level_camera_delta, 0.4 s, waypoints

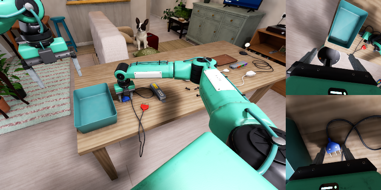R -106 565 556, -2 100 7, 94 0 34, 58. L -283 260 356, 0 100 0, 84 0 55, 110. Camera 582, 0 69 72, 100 0 0

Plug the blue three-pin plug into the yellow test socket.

R499499505456500484501 L500500500500500500500
